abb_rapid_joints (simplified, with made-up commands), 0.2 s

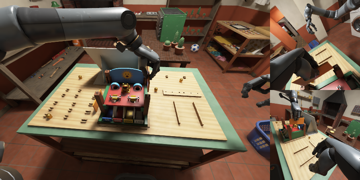R joints -8 65 45 112 111 -100 -3, 396 -429 242, -20 36 -91, 87 49 0, 30, tips 17 23 123, 26 70 124, 6 70 124, -13 40 67. L joints 105 58 -83 104 134 -53 -27, 499 -41 255, -8 -4 -100, -3 100 -4, 0, tips 16 -37 124, 24 -53 125, 6 -54 124, -14 -43 57. Torso joints 625. Base. Head 3 46. Camera 130 4 541, 70 3 -72, 5 -100 0
T_ROB_R: MoveAbsJ [-8.4,64.9,44.7,111.8,110.7,-100.4,-2.7], v10, fine, tool0;
T_ROB_R: g_MoveTo 29.7;
T_ROB_R: Set_thumb [16.8,23.5,123.4];
T_ROB_R: Set_index [25.6,69.7,124.2];
T_ROB_R: Set_middle [5.6,69.6,124.3];
T_ROB_R: Set_ring [-13.1,40.4,66.6];
T_ROB_L: MoveAbsJ [105.5,57.6,-82.7,104.3,134.1,-53.3,-26.8], v10, fine, tool0;
T_ROB_L: g_MoveTo 0.0;
T_ROB_L: Set_thumb [16.2,-37.1,123.6];
T_ROB_L: Set_index [24.0,-52.9,125.4];
T_ROB_L: Set_middle [5.6,-54.2,124.1];
T_ROB_L: Set_ring [-13.5,-42.7,56.8];
Set_torso [624.7];
Set_base [0.0,0.0,0.0];
Set_head [2.8,45.9];

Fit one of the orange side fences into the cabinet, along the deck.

T_ROB_R: Set_thumb [16.8,23.3,123.4];
T_ROB_R: Set_index [25.1,69.8,124.2];
T_ROB_R: Set_ring [-13.3,40.4,66.7];
T_ROB_L: MoveAbsJ [104.9,57.4,-83.0,104.6,133.5,-52.7,-26.9], v40, fine, tool0;
T_ROB_L: Set_thumb [21.8,-66.2,110.6];
T_ROB_L: Set_index [23.0,-35.2,117.5];
T_ROB_L: Set_middle [5.6,-41.7,117.3];
Set_head [2.7,45.8];
